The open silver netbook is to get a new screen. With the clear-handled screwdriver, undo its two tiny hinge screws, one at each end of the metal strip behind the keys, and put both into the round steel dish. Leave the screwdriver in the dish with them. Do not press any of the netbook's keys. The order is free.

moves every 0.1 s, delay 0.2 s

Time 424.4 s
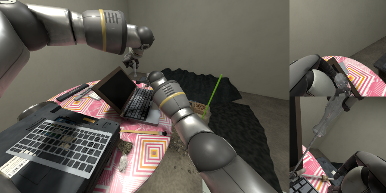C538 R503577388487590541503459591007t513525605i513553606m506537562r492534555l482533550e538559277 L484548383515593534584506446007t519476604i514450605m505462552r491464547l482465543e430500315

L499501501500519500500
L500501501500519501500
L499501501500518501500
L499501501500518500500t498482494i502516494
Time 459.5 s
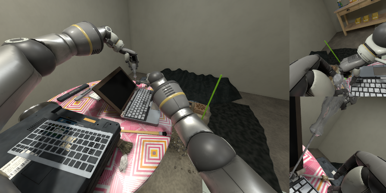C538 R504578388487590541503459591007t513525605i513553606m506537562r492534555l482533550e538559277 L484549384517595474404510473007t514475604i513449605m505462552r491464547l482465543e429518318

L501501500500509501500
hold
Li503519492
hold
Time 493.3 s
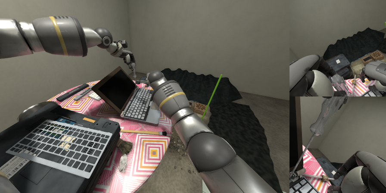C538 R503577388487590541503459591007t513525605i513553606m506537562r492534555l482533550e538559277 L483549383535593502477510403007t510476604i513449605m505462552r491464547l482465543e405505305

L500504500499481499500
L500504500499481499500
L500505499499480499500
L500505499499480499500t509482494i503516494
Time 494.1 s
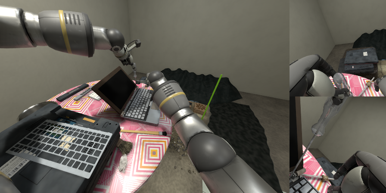C538 R503577388487590541503459591007t513525605i513553606m506537562r492534555l482533550e538559277 L483549383532593520533509406007t518475604i514449605m505462552r491464547l482465543e413498307

L501504499499481499500
L501504499499481499500
L501504499499481499500
L500505499499481499500
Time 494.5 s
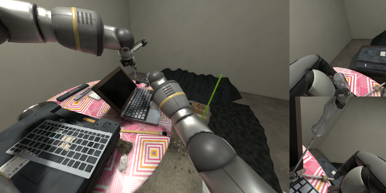C538 R503577388487590541503459591007t513525605i513553606m506537562r492534555l482533550e538559277 L483549383527592528558507419007t517475604i514449605m505462552r491464547l482465543e420496310

L501505499499481499500t498482494i502517494
L501505500499481499500
L501505500499482499500
L501505500498481499500
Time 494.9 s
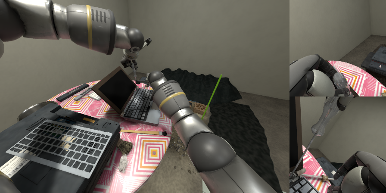C538 R503577388487590541503459591007t513525605i513553606m506537562r492534555l482533550e538559277 L483549383519592534579506439007t516475604i513449605m505462552r491464547l482465543e429494312

L501505500498481499500
L502505500499481499500
L501505499499481499500
L502505500499482500500
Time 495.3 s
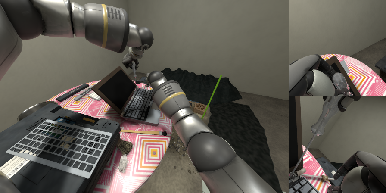C538 R503577388487590541503459591007t513525605i513553606m506537562r492534555l482533550e538560277 L483549383511592537593504463007t516475604i513449605m505462552r491464547l482465543e438494314

L501505500499488500500t498483494i503517493
hold
hold
hold
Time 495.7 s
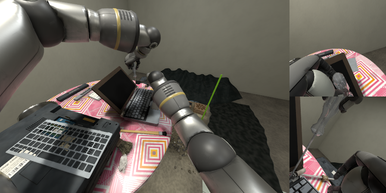C538 R503577388487590541503459591007t513525605i513553606m506537562r492534555l482533550e538559277 L483549382503593538599503484007t515475604i513449605m505462552r491464547l482465543e442499316

hold
L500504501
L501503501
L500502501499506499500
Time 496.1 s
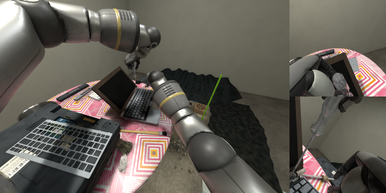C538 R503577388487590541503459591007t513525605i513553606m506537562r492534555l482533550e538560277 L483549382503593538599503484007t515475604i513449605m505462552r491464547l482465543e442499317

L499502501500514500500
L498502501501518501500
L499502501500519501500
L499502500500519500500
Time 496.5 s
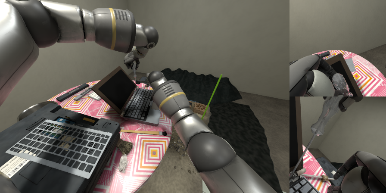C538 R503577388487590541503459591007t513525605i513553606m506537562r492534555l482533550e538559277 L483549383509592537594504467007t514476604i513449605m505462552r491464547l482465543e436498315

L499502500501519500500
L500501501501519501500
L500501501500519501500
L499501501500519501500
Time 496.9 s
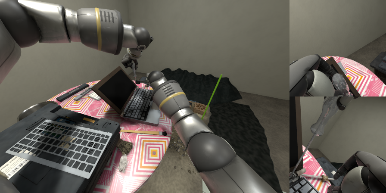C538 R503577388487590541503459591007t513525605i513553606m506537562r492534555l482533550e538559277 L483549383518592534581505442007t513476604i513449605m505462552r491464547l482465543e428498313

L499501501500519500500
L500501501501518500500
L499501501501518501500
L499501501500519501500
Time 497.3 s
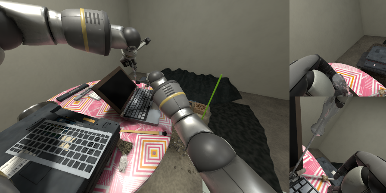C538 R503577388487590541503459591007t513525605i513553606m506537562r492534555l482533550e538559277 L483549383526592528562507422007t513476604i513449605m505462552r491464547l482465543e419499311

L499501501500519500500
L500501501501518500500
L500501501501518501500
L500501501501518501500
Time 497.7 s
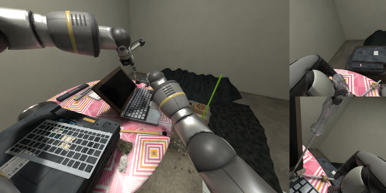C538 R503577388487590541503459591007t513525605i513553606m506537562r492534555l482533550e538559277 L483549383532593521537508407007t513476604i513449605m505462552r491464547l482465543e412501308

L500500501500518501500
L500500501500519501500
L500500501501519500500
L500501501501518500500
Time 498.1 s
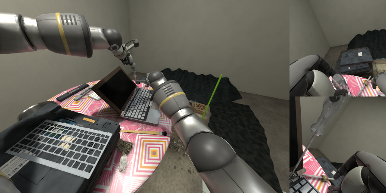C538 R503577388487590541503459591007t513525605i513553606m506537562r492534555l482533550e538559277 L483549383535593512509509401007t513476604i513449605m505462552r491464547l482465543e407503306

L500501501500518501500
L500500501500519501500
L500500501501519501500
L500501501501518501500
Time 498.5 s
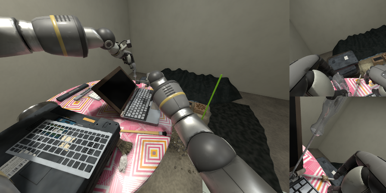C538 R503577388487590541503459591007t513525605i513553606m506537562r492534555l482533550e538559277 L483549383536593502481510402007t512476604i513449605m505462552r491464547l482465543e405506305

L500501501501518501500
L500501501501519501500
L501501501501519501500
L501501501500519501500
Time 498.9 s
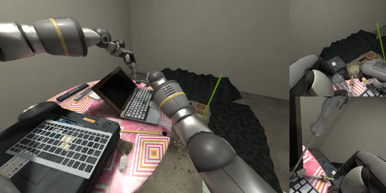C538 R503577388487590541503459591007t513525605i513553606m506537562r492534555l482533550e538559277 L483549383534594494454511412007t512476604i513449605m505462552r491464547l482465543e406509306

L501501501500519501500
L501501501501518501500
L501501501501518501500
L501501501501519501500
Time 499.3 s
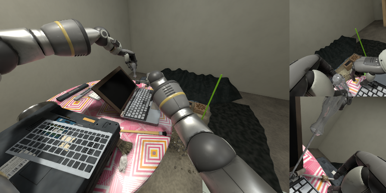C538 R503577388487590541503459591007t513525605i513553606m506537562r492534555l482533550e538559277 L484549383530594485431511428007t512476604i513449605m505462552r491464547l482465543e410513310

L501501501501519501500
L501501500501518501500
L501501500501518501500
L501500501501519501500
